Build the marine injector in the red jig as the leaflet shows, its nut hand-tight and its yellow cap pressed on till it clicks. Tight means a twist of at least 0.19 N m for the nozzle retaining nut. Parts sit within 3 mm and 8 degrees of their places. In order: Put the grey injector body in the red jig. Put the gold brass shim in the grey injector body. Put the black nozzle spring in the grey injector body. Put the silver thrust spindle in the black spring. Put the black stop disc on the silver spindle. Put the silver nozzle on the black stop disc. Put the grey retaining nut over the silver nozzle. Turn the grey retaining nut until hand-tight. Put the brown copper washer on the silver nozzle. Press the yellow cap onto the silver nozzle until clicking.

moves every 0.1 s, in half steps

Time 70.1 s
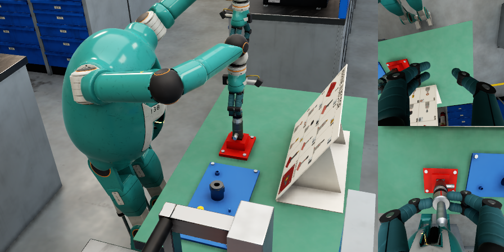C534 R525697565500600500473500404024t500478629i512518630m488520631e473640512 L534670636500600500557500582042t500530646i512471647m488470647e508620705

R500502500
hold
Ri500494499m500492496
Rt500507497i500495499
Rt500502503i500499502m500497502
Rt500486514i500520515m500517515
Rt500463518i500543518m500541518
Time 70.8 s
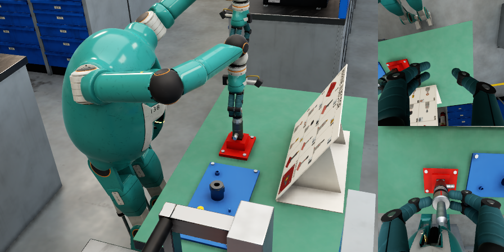C534 R525697565500600500473500404038t500471638i512526640m488527640e473640512 L534670636500600500557500582042t500530646i512471647m488470647e508620705

Rt500454513i500552512m500550512
Rt500464504i500538502m500536503
hold
Rt500490498i500507498m500508498
R500500500
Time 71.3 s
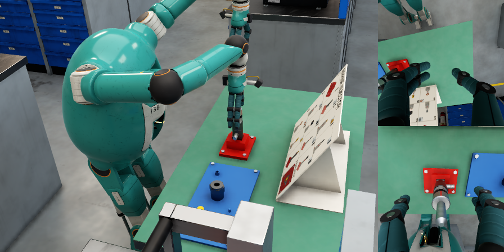C534 R525697565500600500473500404126t500427646i512573647m488572647e473640512 L534670636500600500557500582042t500530646i512471647m488470647e508620705

R500498500t500496499
R500488500
R500470500
R500446500t500501500
R500428500t500501500
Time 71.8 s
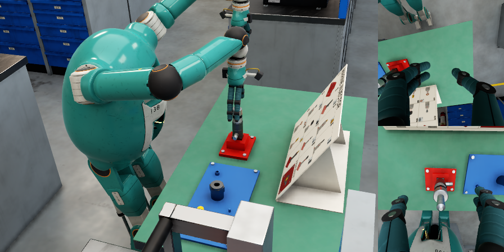C534 R525688565500600500473500404126t500425646i512573647m488574647e473637512 L534670636500600500557500582042t500530646i512471647m488470647e508621705

R500430500
R498444496
R492460477499498503500
R485470452499492503500t500504500i500496500m500496500
R474484422500480500500t500512500i500488500m500488500
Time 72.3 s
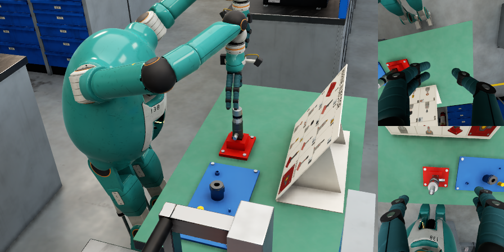C534 R522675558500600500478500403126t500427646i512571647m488571647e469631511 L534670636500600500557500582042t500530646i512471647m488470647e508621705

R466498399500466500500i500488500
R463516387501452502500t500510499i500489499m500489499e435516426
R463530387499440503500t500507499i500489499m500489499
R463544392499434503500t500506500i500489500m500489500
R465554395501432502500t500505500i500488500m500488500
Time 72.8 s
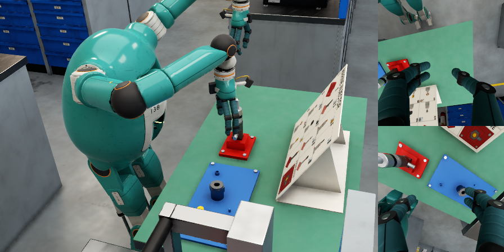C534 R512683527500600500529500404094t500442646i512552646m488553646e451636491 L534670636500600500557500582042t500530646i512471647m488470647e508621705

R468568403501436502500t500506500i500487500m500487500
R471578410498442501500t500508500i500488500m500488500
R476582425498456501500t500509500i500488500m500488500
R480580439501470502500t500509500i500495500m500495500
R485568456501484502500t500509500i500495500m500495500
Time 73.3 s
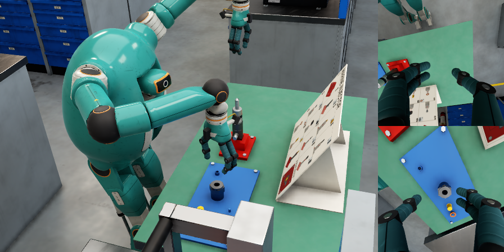C534 R505704506499600500566501425067t500453646i512537646m488538646e436647481 L534670636500600500557500582042t500530646i512471647m488470647e508621705

R491552469500494500500t500509500i500497500m500497500
R495534483t500509500m500497500e487504495
R496522491t500501500i500497500m500497500
R498508496t500505499i500494499m500494499
R499504498t500502500i500499500m500499500
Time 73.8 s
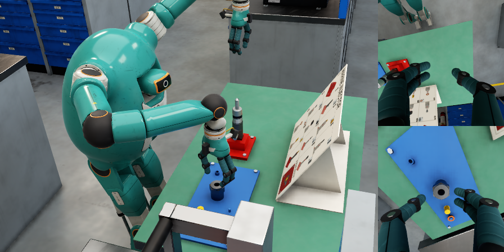C534 R504711503500600500567500426053t500462645i512532646m488533646e433649480 L534670636500600500557500582042t500530646i512471647m488470647e508620705

Rt500508499i500496499m500496499
Rt500502500i500503500m500502500
hold
Ri500503501m500503501
hold
hold
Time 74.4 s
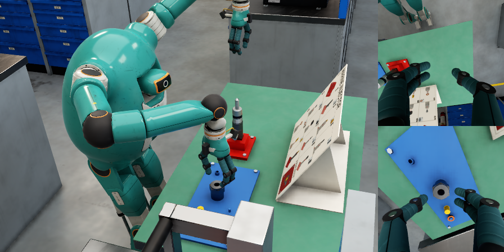C534 R504711502500600500567500426052t500465645i512535647m488535647e433649480 L534670636500600500557500582042t500530646i512471647m488470647e508621705

R500510500
R502522499
R499534498
R499540498
R500532500
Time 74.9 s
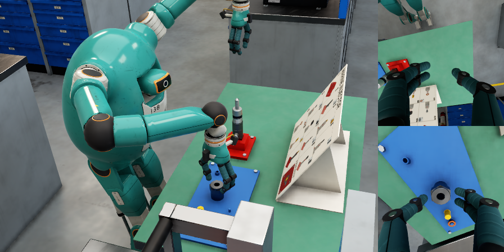C534 R504718502500600500567500426053t500465645i512535647m488535647e434652479 L534670636500600500557500582042t500530646i512471647m488470647e509621705

R501520502
hold
R500502500
hold
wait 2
Rt500505501i500495500m500495500
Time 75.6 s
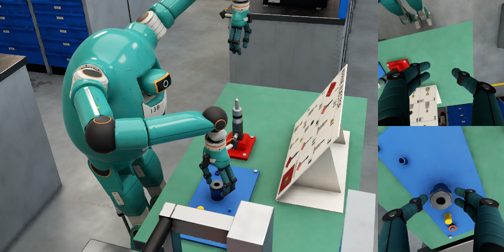C534 R504721502500600500567500426052t500465645i512535647m488535647e434653479 L534670636500600500557500582042t500530646i512471647m488470647e508621705

hold
Rt500505500i500495500m500495500
Rt500506500i500495500m500495500
Rt500506500i500495500m500495500
Ri500495500m500495500
Rt500499500i500499500m500498500
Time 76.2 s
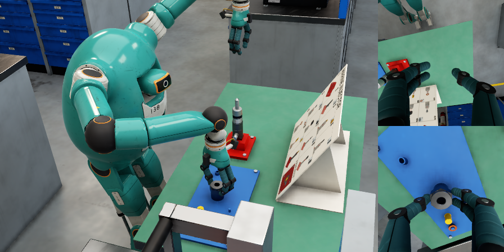C534 R504721502500600500567500425038t500472646i512527647m488527647e434653479 L534670636500600500557500582042t500530646i512471647m488470647e508621705

Rt500510497i500493498m500493498
Rt500520493i500486496m500486496
Rt500527489i500480494m500480494
Rm500481494
Ri500480494m500480494
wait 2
R500488500
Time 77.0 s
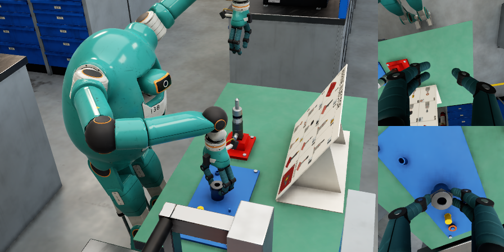C534 R504721502500600500567500426035t500475645i512527647m488527647e434653479 L534670636500600500557500582042t500530646i512471647m488470647e508621705

R500474500
R502450504
R503428512500498500500
R509412531500494500500
R517406547500490500500
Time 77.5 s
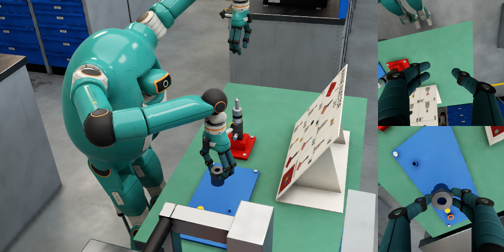C534 R505705506500600500568500427035t500475645i512527647m488527647e435648480 L534670636500600500557500582042t500530646i512471647m488470647e508620705

R521410563500488500500
R524416575500486500500e550464530
R526426585498484501500e558464538
R528432588498482501500e562468542
R530440592500484500500e565472548
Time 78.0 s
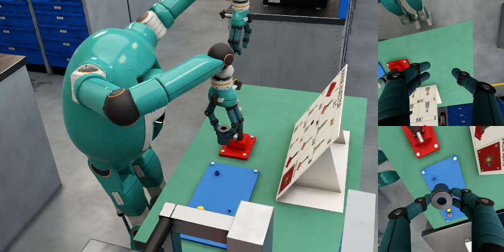C534 R512683526500600499578500438035t500475645i512527647m488527647e449639489 L534670636500600500557500582042t500530646i512471647m488470647e508620705

R531444596500484500500e564472555
R532448597500484500500e563470564
R531456600500488500500e554458568
R530468592500492500500e545460568
R527476582500494500500e540474561
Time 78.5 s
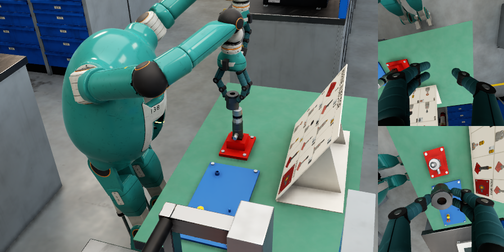C534 R520671553500600500585500448035t500475645i512527647m488527647e465629507 L534671636500600500557500582042t500530646i512471647m488470647e509621705

R520484565e531486550
R515498548
R512496532
R505504517
R501502508
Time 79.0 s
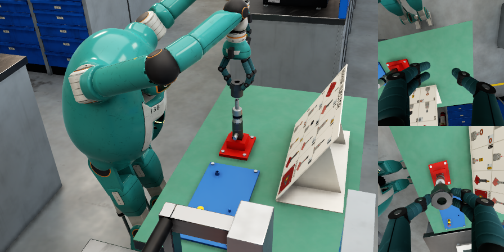C534 R524669565499600500586500449035t500475645i512527647m488527647e472628516 L534670636500600500557500582042t500530646i512471647m488470647e508620705

R501500502
hold
hold
hold
R498508501
R499520503
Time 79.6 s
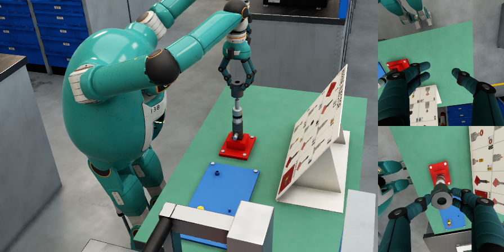C534 R524670566500600500586500449035t500475645i512527647m488527647e472628516 L534670636500600500557500582042t500530646i512471647m488470647e508620705

R501528502
R501532502
R500534500
R500534500
R500530500
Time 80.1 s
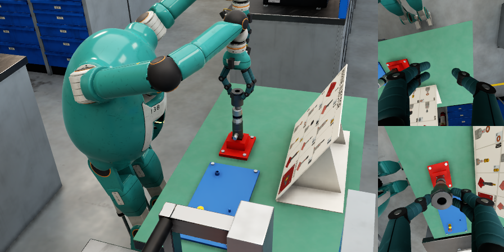C534 R524679566500600500586500449035t500475645i512527647m488527647e473632515 L534670636500600500557500582042t500530646i512471647m488470647e508620705

R500526500t500524491i500479493m500479493
R500522500
R500522500
R500522500
R500522500
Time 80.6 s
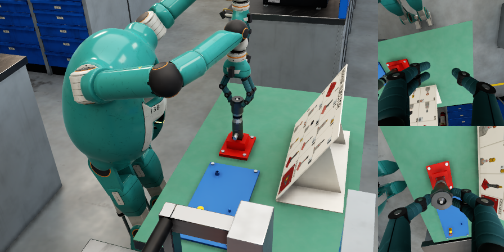C534 R524686566500600500586500449035t500475645i512527646m488527646e473636514 L534670636500600500557500582042t500530646i512471647m488470647e508620705

R500524500
R500522500
R498518501
R498512501
R500506500
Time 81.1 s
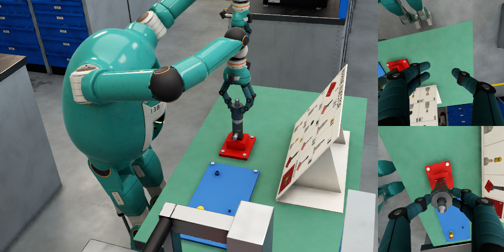C534 R524691566500600499586500449035t500475645i512527646m488527646e474639513 L534670636500600500557500582042t500530646i512471647m488470647e508620705

R500502500
hold
hold
R500500500502522499500
R500500500502546499500e497490499
R500500500499572498500
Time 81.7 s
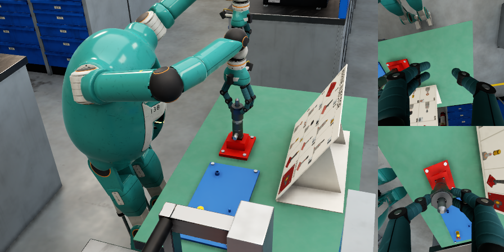C534 R524692566500600500576500435035t500475645i512527646m488527646e473638512 L534670636500600500557500582042t500530646i512471647m488470647e509621705

R500500500499594498500
R498500501501602497500
R498500501501604497500
R500500500501604497500e495482504
R500500500501604497500
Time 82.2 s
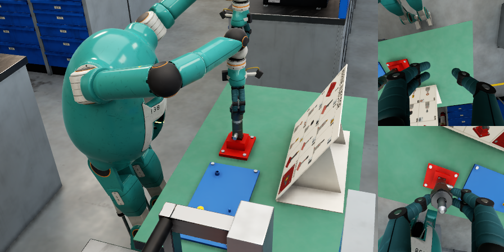C534 R524692566500600500492500400035t500475645i512527646m488527646e473634513 L534670636500600500557500582042t500530646i512471647m488470647e509621705

R498500501502604499500
R500500500501604497500
R501500502501604497500e496480506
R499500503501604497500
R498500501501604497500
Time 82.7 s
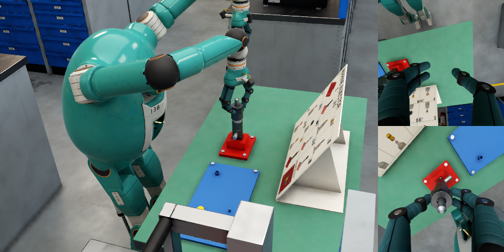C534 R524692566500600500412500452035t500475645i512526646m488526646e471629514 L534670636500600500557500582042t500530646i512471647m488470647e509621705

R500500500501604497500
R500500500501604497500e495480509
R500500500499604498500
R501500502501602497500
R500500500501602497500
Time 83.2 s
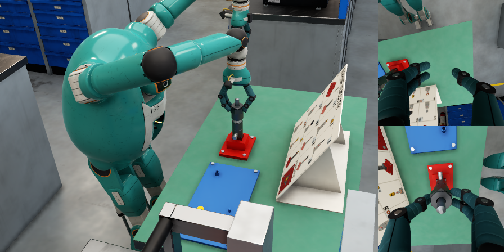C534 R524692566500600500412500547035t500474645i512526646m488526646e470625516 L534670636500600500557500582042t500530646i512471647m488470647e508620705

R500500500501604497500e494476511
R500500500501604497500
R500500500499604498500
R500500500499600498500
R500500500499582498500
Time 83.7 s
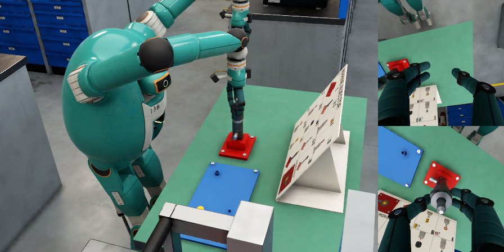C534 R524692566500600500490500599035t500474645i512526646m488526646e469619519 L534670636500600500557500582042t500530646i512471647m488470647e508620705

R501500497499560498500t500519494i500485496m500485496
R502502499500532500500t500507498i500495499m500495499
R500502500500508500500t500499500i500501500m500501500
R500502500500496500500t500498500i500502500m500502500
R502502499500482500500t500498500i500504500m500503500
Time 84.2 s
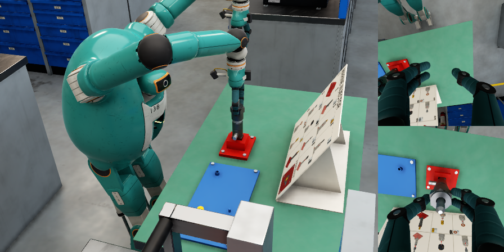C534 R524692566500600500517500599039t500471646i512527646m488527646e468618520 L534670636500600500557500582042t500530646i512471647m488470647e508620705

R502502499498446501500t500497500i500504500m500504500 L500500500
R500500500499410503500t500492499i500507500m500507500
R501500502501394502500t500491499i500505500
R501500502501392502500e505516491
R500500500499392503500t500498500
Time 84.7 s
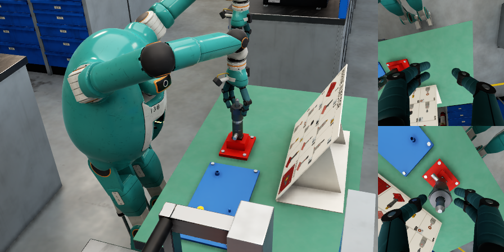C534 R524692566500600500441500581054t500462645i512534646m488534646e469622517 L534670636500600500557500582042t500530646i512471647m488470647e508620705

R500500500498392501500t500501500
R500500500498392501500
R498500501499390503500
R499500503499390503500
R501500502499392503500
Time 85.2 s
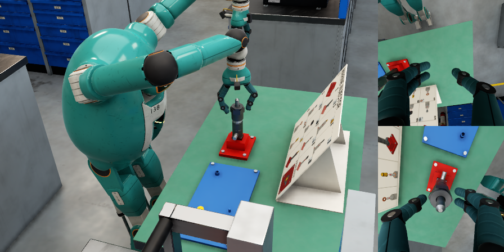C534 R524692566500600500400500490054t500463645i512534646m488535646e471628515 L534670636500600500557500582042t500530646i512471647m488470647e508620705

R500500500499392503500
R500502500501392502500e502514495
R500502500499392503500
R500500500499392503500
R500500500499392503500
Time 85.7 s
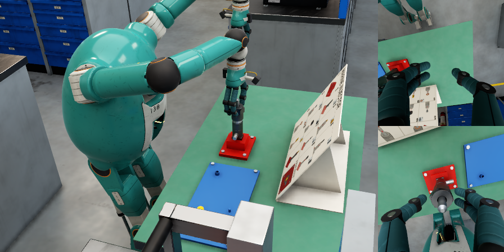C534 R524692566500600500458500409054t500463645i512534646m488535646e472633514 L534670636500600500557500582042t500530646i512471647m488470647e508620705

R500500500501392502500
R501500502501390502500
R500500500499390503500
R500500500498392501500
R500500500499392503500e504508498
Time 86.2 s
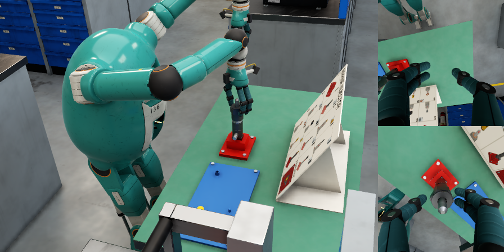C534 R524692566500600500557500418054t500463645i512534646m488535646e473638513 L534670636500600500557500582042t500530646i512471647m488470647e508620705

R500500500499392503500
R500500500499392503500
R500498500501390502500
R500500500501396502500t500504500i500496500m500496500
R500502500498416501500i500495500
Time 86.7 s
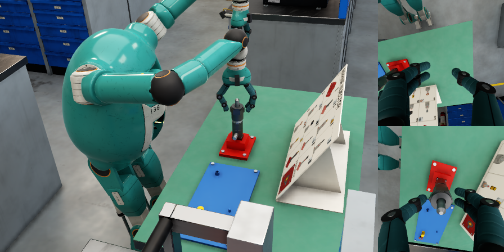C534 R524692566500600500600500506053t500464645i512534646m488534646e474641512 L534670636500600500557500582042t500530646i512471647m488470647e509621705

R500500500498440501500t500504500m500495500
R501500502501468502500t500504500i500495500m500496500
R501500502500490500500t500504500i500495500m500496500
Rt500504500m500496500
R500500500t500504500i500496500m500496500
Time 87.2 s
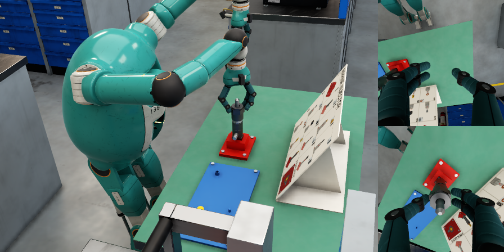C534 R524692566500600500594500534041t500470645i512527646m488528646e474642512 L534670636500600500557500582042t500530646i512471647m488470647e509621705

Rt500499500i500496500m500496500
Ri500499500m500496500
Rt500505499i500497499m500497499
R500500500500502500500t500515496i500490497m500491497
R499500498500508500500t500524493i500483495m500484495
R499500498500522500500t500525491i500482494m500482494
R500500500500558500500i500481494m500481494e496488502
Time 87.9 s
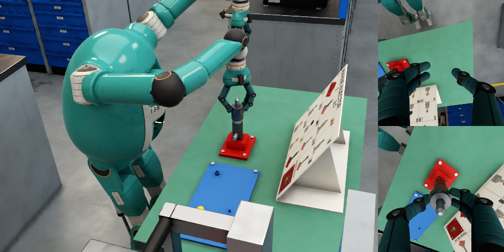C534 R524692566500600500597500526035t500473645i512524646m488525646e474642512 L534670636500600500557500582042t500530646i512471647m488470647e509621705

R500500500502592499500
R499500498501606497500t500523492
R499500498501608497500
R498500501501610497500
R498500501500610500500e497480503
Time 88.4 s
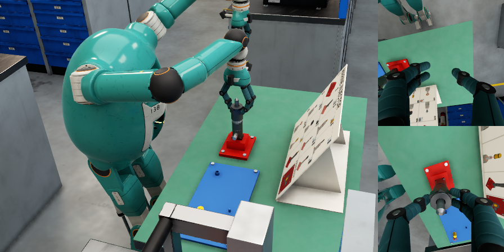C534 R524692566500600500576500435035t500473645i512524646m488525646e473639512 L534670636500600500557500582042t500530646i512471647m488470647e508620705

R500500500502608499500
R500500500501608497500
R498500501501610497500
R499500503501610497500
R499500503499608498500e496480506
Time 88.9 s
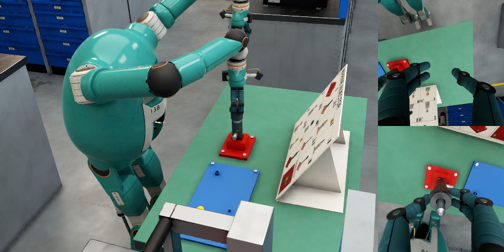C534 R524692566500600500482500402035t500473645i512524646m488525646e473634513 L534670636500600500557500582042t500530646i512471647m488470647e509621705

R499500503499608498500
R499500503501608497500
R500500500501608497500
R500500500501610497500
R500500500501610497500e492478508
